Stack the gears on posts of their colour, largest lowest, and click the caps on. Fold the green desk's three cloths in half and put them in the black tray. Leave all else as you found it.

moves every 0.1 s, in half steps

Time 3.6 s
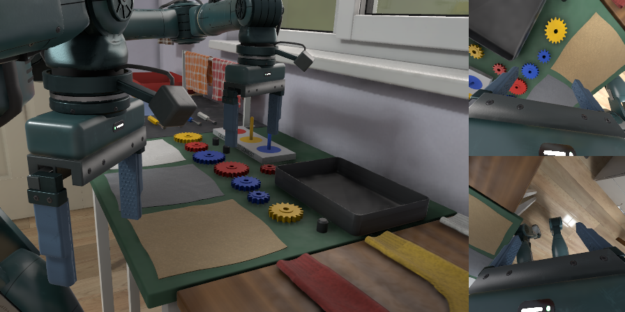C518 R473544336500600500478500403110e449500266 L512546431500600499433500426107e475498494

L482526583500534500500
L483528582501534501500
L483526582503534500497
L485522570500530500500
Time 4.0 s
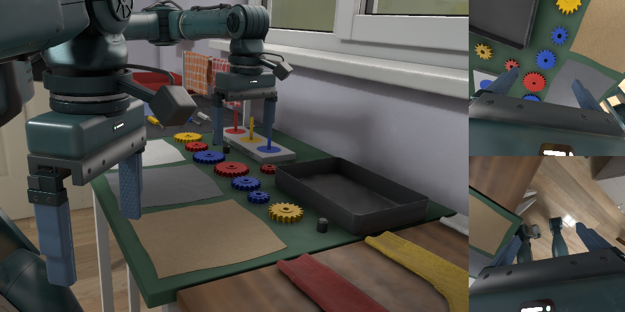C518 R473544336500600500478500403110e449500266 L508551449500600500417500445104e461500504

L489518557500524500500
L494512540500516500500
L495506523500510500500
L498504511
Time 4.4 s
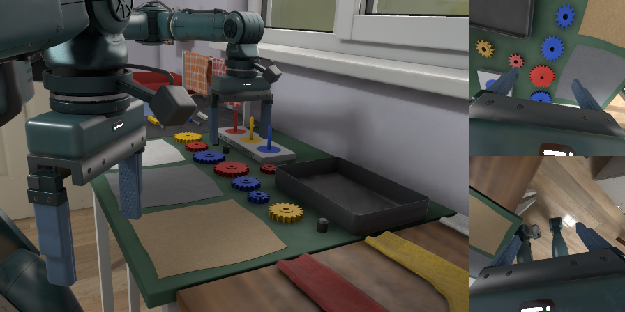C518 R473544336500600500478500403110e449500266 L507553456500600499411500455104e452500508

hold
hold
hold
L499506504
L495516512
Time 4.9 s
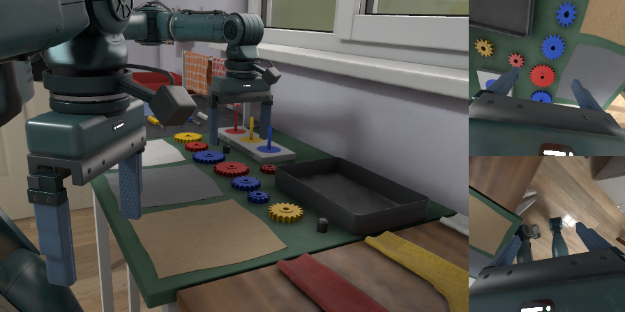C518 R473544336500600500478500403110e449500266 L506555457500600500411500454104e452500508

L491530522
L490540529503500500500
L489542530
L489540530500500500500
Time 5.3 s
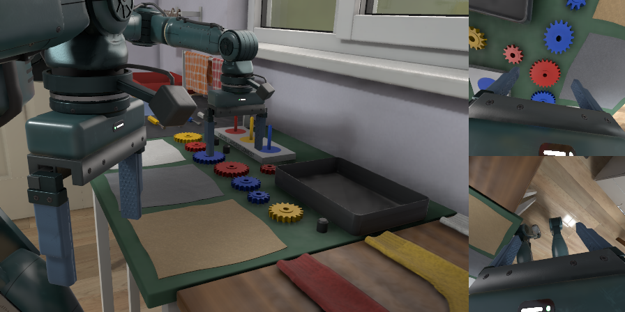C518 R473544336500600500478500403110e449500266 L504563463500600501411500455104e447500510

L491530522
L495520514
hold
hold
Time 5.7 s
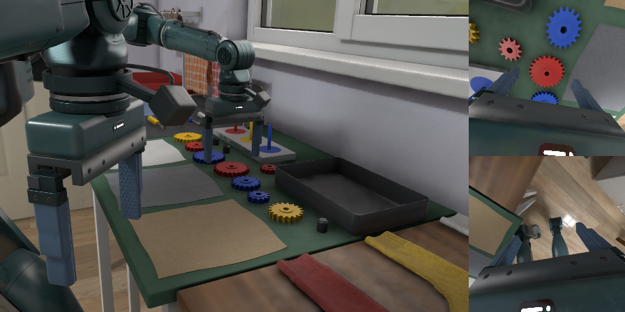C518 R473544336500600500478500403110e449500266 L503567466500600500411500455104e445500511

L500500500
hold
L499500501500500500496
L500504500
L500508500500500500491
L500510500
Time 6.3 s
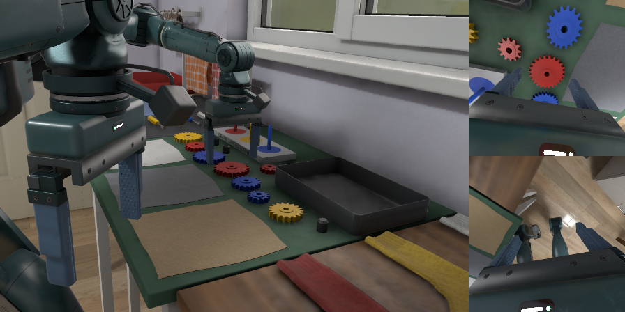C518 R473544336500600500478500403110e449500266 L503568466500600500411500455094e445500511

L500512500
L500512500
L500512500
L501510499
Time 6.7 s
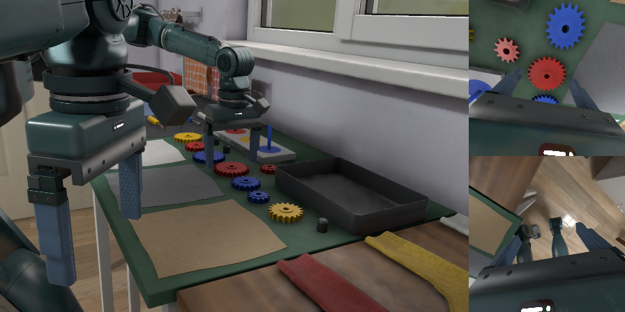C518 R473544336500600500478500403110e449500266 L503570466500600500411500454094e445501511

L501510499
L500512500
L500512500
L500512500
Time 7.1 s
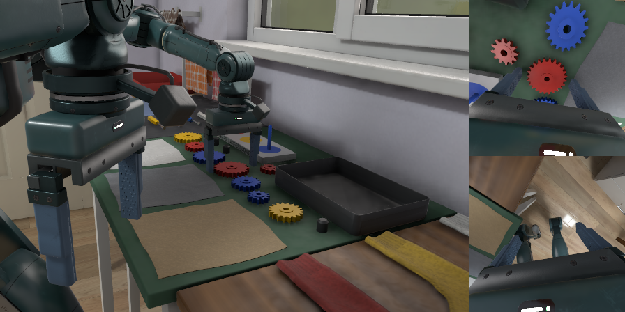C518 R473544336500600500478500403110e449500266 L503573466500600500411500455094e446501511

L499512499
L499512499
L500510500
L501508501
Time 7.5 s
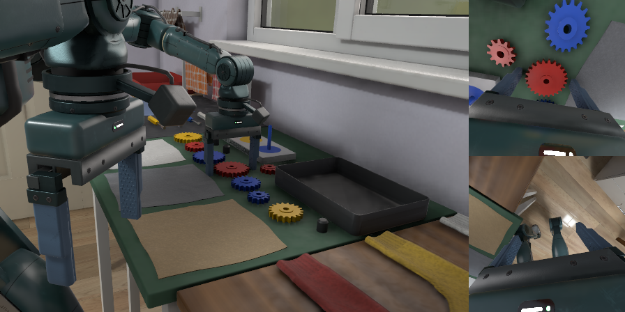C518 R473544336501600500478500403110e449500266 L503574466500600500411500455095e446501510

L500500500
hold
hold
hold
hold
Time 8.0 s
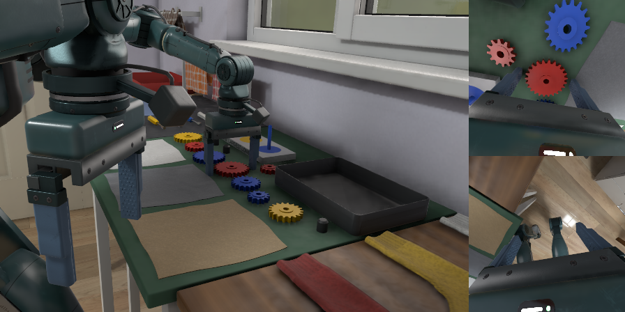C518 R473544336500600500478500403110e449500266 L503574466500600500411500455094e446501510

hold
L500498503499500499497
L502498504499500499470
L500498503
hold
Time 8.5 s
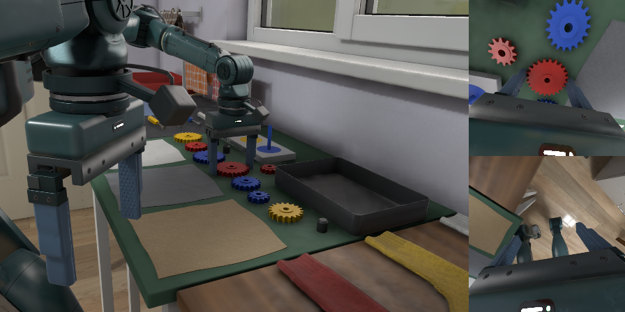C518 R473544336500600500478500403110e449500266 L503574466500600500411500455078e445501511

hold
hold
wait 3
L500490500
L500476500
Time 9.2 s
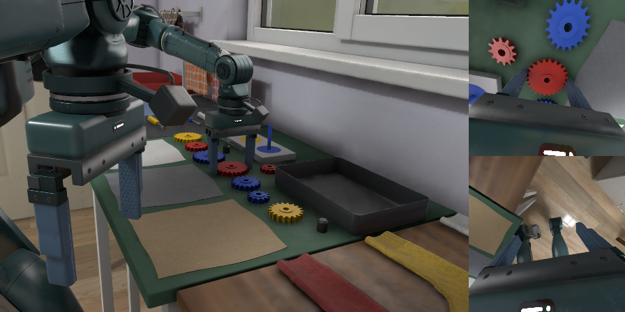C518 R473544336500600500478500403110e449500266 L503573466500600500411500455075e445501511

L500460500
L501446501
L502430510
L507422522
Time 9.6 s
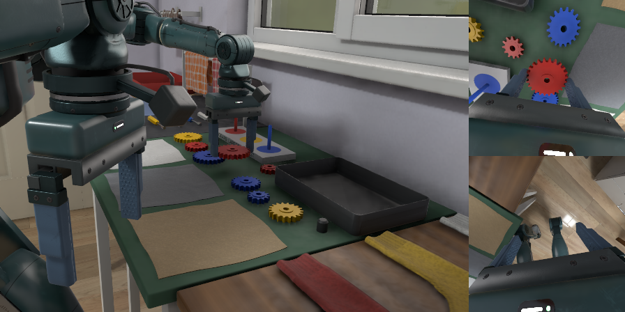C518 R473544336500600500478500403110e449500266 L503562467501600500411500455075e443500511

L511436548
L516456569
L518476581
L519486587
